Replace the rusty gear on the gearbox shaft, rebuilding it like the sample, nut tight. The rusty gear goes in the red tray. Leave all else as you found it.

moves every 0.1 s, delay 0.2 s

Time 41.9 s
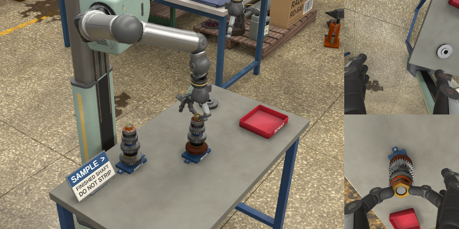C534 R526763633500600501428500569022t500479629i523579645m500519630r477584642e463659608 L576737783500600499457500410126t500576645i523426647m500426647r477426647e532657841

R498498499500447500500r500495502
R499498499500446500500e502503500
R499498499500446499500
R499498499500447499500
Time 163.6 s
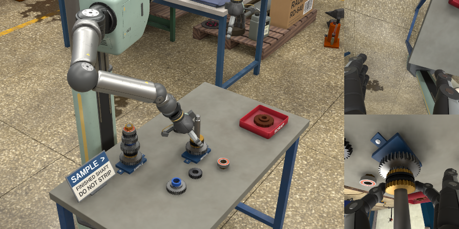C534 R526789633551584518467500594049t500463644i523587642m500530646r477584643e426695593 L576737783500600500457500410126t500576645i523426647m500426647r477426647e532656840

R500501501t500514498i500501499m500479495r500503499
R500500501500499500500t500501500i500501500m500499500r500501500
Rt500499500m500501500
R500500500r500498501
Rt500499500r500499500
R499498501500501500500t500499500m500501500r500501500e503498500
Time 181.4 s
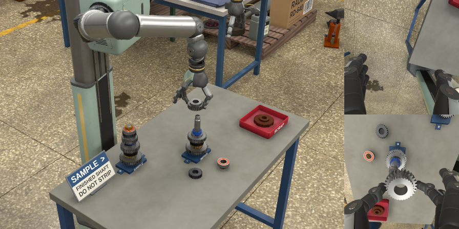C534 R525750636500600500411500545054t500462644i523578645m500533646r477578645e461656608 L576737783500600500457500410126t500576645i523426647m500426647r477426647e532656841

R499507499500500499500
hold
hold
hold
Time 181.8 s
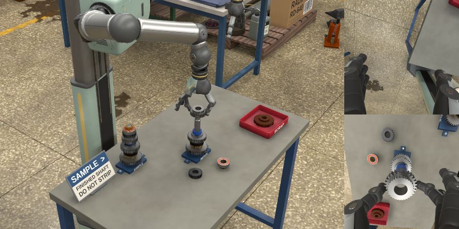C534 R526754633500600500410500543054t500462644i523578645m500533646r477578645e461658608 L576737783500600500457500410126t500576645i523426647m500426647r477426647e532656841

R499503500
R499507500
R498511499
R498512500
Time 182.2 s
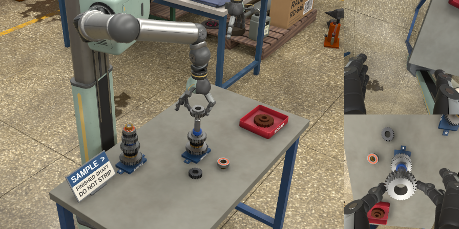C534 R526755633500600500410500543054t500462644i523578645m500533646r477578645e461659607 L576737783500600500457500410126t500576645i523426647m500426647r477426647e532656841

R498513500
R499513500
R499517500
R499521500
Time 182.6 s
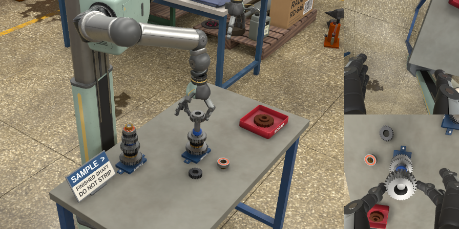C534 R526761633500600500410500543054t500462644i523578645m500534646r477578645e463662607 L576737783500600500457500410126t500576645i523426647m500426647r477426647e532656841

R499521500e507510501
R499517500e507508502
R499511500e504505501
R499506500
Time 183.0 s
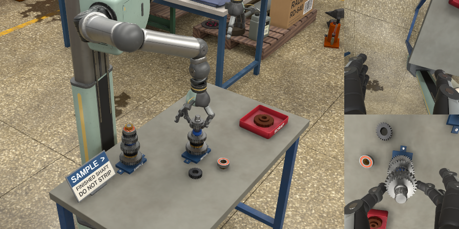C534 R526770633500600500410500543054t500462644i523578645m500534646r477578645e465667607 L576737783500600500457500410126t500576645i523426647m500426647r477426647e532656841

R499503500
R499502500
hold
hold
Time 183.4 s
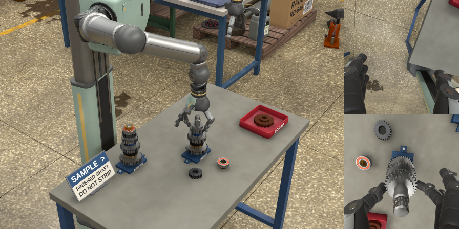C534 R526773633500600500410500543054t500462644i523578645m500534646r477578645e465668607 L576737783500600500457500410126t500576645i523426647m500426647r477426647e532656841

R499500500t500522495m500467489
R499500500500499500500t500508499m500488498
Rt500499500m500500501
hold
R498499500t500499500m500499500
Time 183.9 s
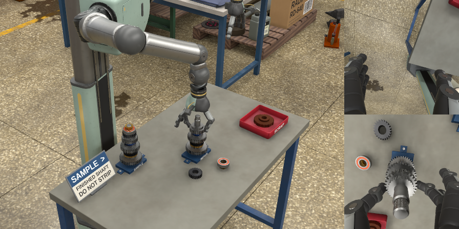C534 R526774633500600500409500542055t500462645i523578645m500535646r477578645e466668607 L576737783500600500457500410126t500576645i523426647m500426647r477426647e532656841

R498498500500501500500t500499500m500500499
Rt500497500m500502499
Rt500493500i500508496m500507499r500508496
Rt500490500i500514492m500511500r500514492
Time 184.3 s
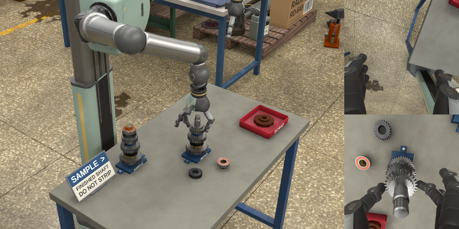C534 R526773633500600500410500543060t500459645i523578645m500537646r477578645e466668607 L576737783500600500457500410126t500576645i523426647m500426647r477426647e532656841

Rt500493500i500514492m500508500r500514492
R499498499i500513491m500505500r500513491
R499494499t500497500i500511492m500504500r500511492
R499488497i500509493r500509493
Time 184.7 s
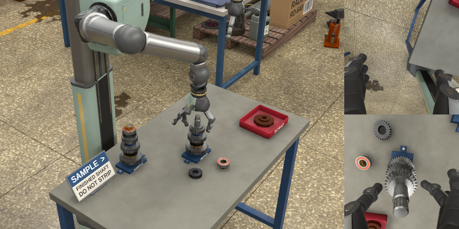C534 R526773633500600500410500543077t500451645i523592637m500546646r477592637e465668607 L576737783500600500457500410126t500576645i523426647m500426647r477426647e532656841

R498483490500498499500
R496484481500497500500i500504497r500504497
R495498470500495500500
R496514461500494500500
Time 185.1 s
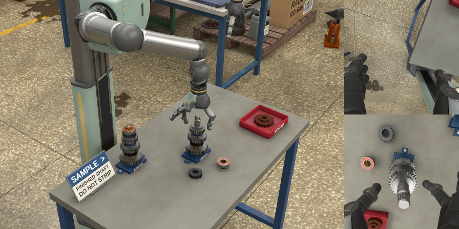C534 R526768630500600500409500541081t500450645i523601630m500549646r477601630e463666606 L576737783500600499457500410126t500576645i523426647m500426647r477426647e532656841

R496526458500494500500e493521491
R496531461500494500500
R495536464500495500500
R496538469499495499500e501530496
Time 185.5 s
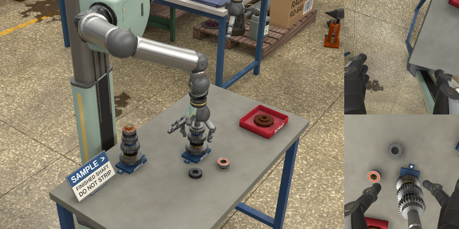C534 R525775614500600500406500534081t500450645i523603629m500549646r477603629e459669603 L576737783500600500457500410126t500576645i523426647m500426647r477426647e532656841

R497539478499496499500
R497537486
R498527492
R499516498
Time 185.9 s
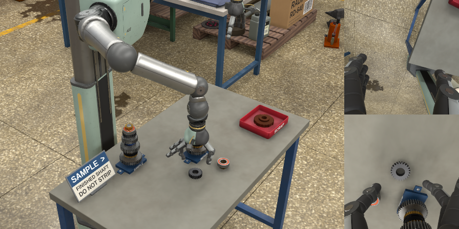C534 R524792602500600500404500527081t500450645i523603629m500549646r477603629e459681601 L576737783500600500457500410126t500576645i523426647m500426647r477426647e532656841

R500507500
R499502501500499500500
hold
hold
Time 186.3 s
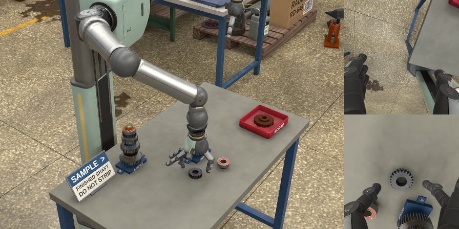C534 R524799600500600500404500526081t500450645i523603629m500549646r477603629e461686602 L576737783500600500457500410126t500576645i523426647m500426647r477426647e532656841

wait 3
R499499501
hold
hold
R499504500t500502500m500498500
R499509500t500505500m500494500
R499511500
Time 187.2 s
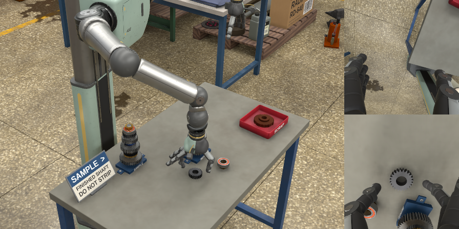C534 R524798600500600500404500526081t500450645i523603629m500549646r477603629e461686602 L576737783500600500457500410126t500576645i523426647m500426647r477426647e532656841

R499511501500499499500m500495500
Rm500495500
R498501500500500500500t500502500m500495500
R499499500t500502500m500495500
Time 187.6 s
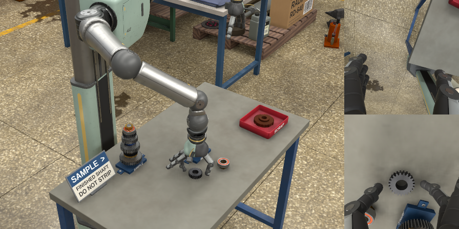C534 R524803601500600500403500526072t500454645i523603629m500544646r477603629e462689602 L576737783500600500457500410126t500576645i523426647m500426647r477426647e532656841

Rt500505500m500495500
Rt500505500m500495500
Rt500505500m500495500
Rt500505500m500495500
